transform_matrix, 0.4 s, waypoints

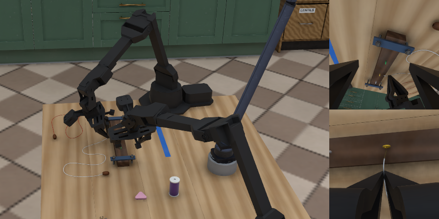R 349 -238 828, -35 1 -94, 12 99 -3, 1. L 308 -72 897, -2 -53 -85, 99 9 -9, 66. Camera 670 1392 1888, -27 -83 -49, -96 29 5
right matrix: -0.929 0.123 -0.349 0.349 0.126 0.992 0.013 -0.238 0.348 -0.032 -0.937 0.828; gripper: 0.001
left matrix: -0.125 0.992 -0.023 0.308 0.840 0.094 -0.534 -0.072 -0.527 -0.086 -0.845 0.897; gripper: 0.066

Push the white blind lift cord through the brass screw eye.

right matrix: -0.931 0.121 -0.345 0.345 0.124 0.992 0.012 -0.237 0.344 -0.032 -0.939 0.830; gripper: 0.000
left matrix: -0.124 0.992 -0.022 0.308 0.840 0.093 -0.535 -0.072 -0.529 -0.084 -0.844 0.897
